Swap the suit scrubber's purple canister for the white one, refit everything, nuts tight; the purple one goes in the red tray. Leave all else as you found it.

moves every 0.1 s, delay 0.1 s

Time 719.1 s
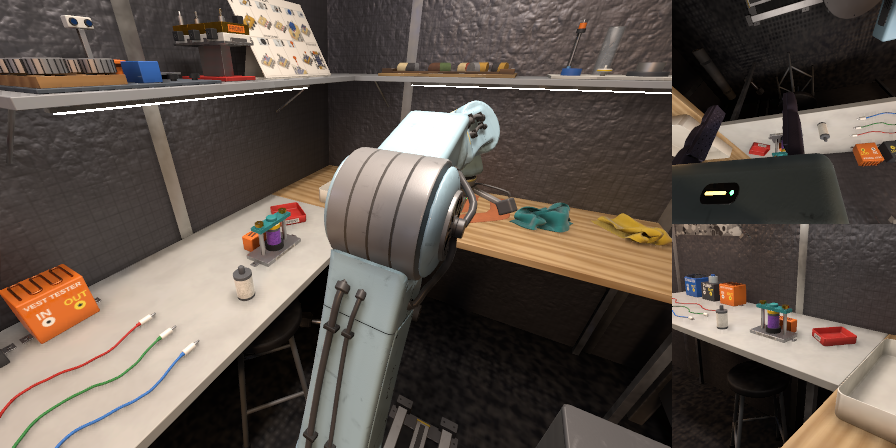C528 R558577377500600500450500414072e514528307 E440529

hold
B500498500
B500492500
B500485500
B500477500
B500470500
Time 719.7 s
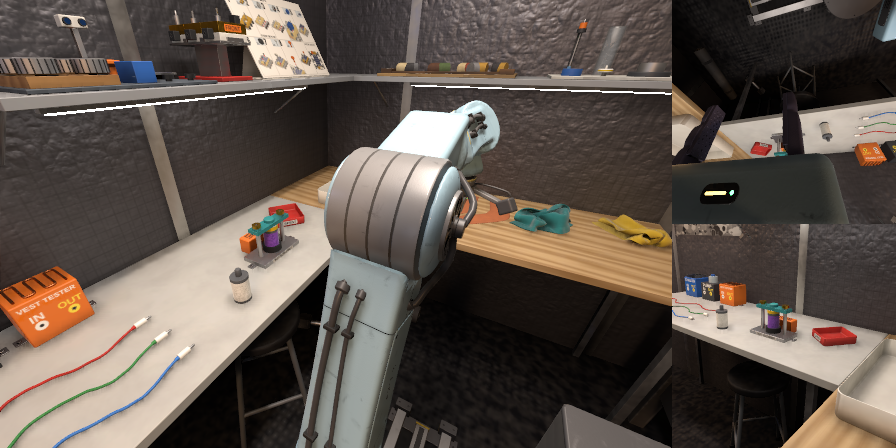C528 R558577377500600500450500413072e514528308 E440529

B500463501
B500457501
B500450501
B500445500
B500442500
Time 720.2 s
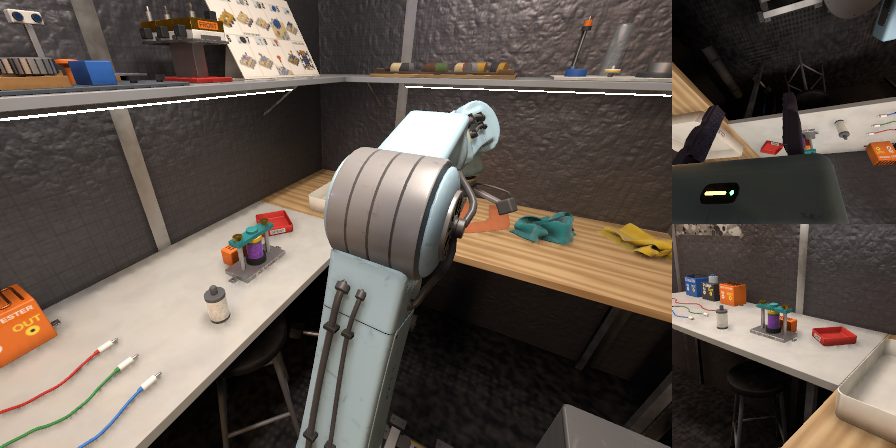C528 R558577377500600500450500413072e514528307 E440529

B500439501
B500435501
B499433501
B499432500
B500433500
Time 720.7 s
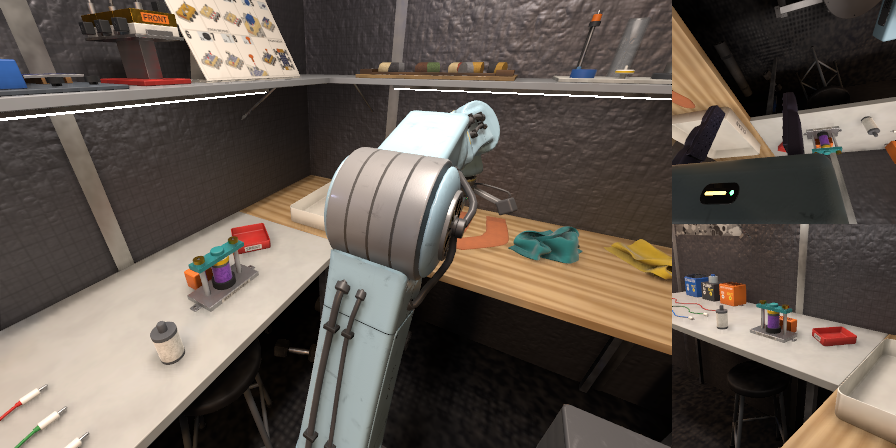C528 R558577377500600500450500413072e514528307 E440529

B500433501
B500434501
B500436501
B499440501
B499443501
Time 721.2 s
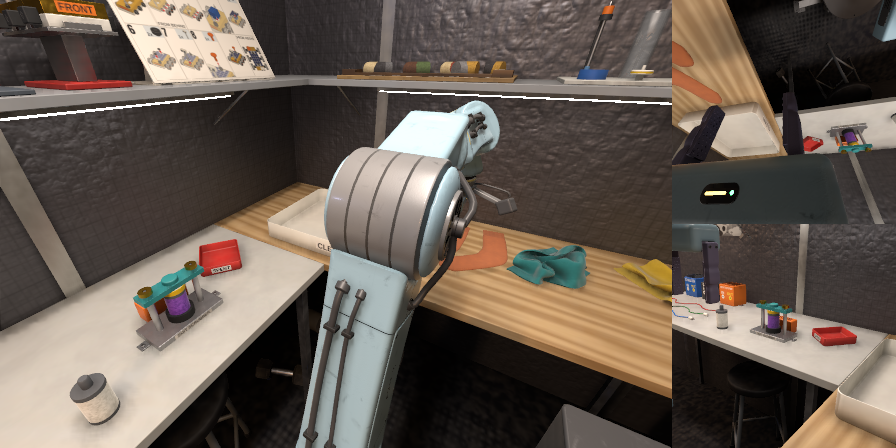C528 R558577377500600500450500413072e514528307 E440529

B500448500
B500453500
B500459500
B500466500
B499473501
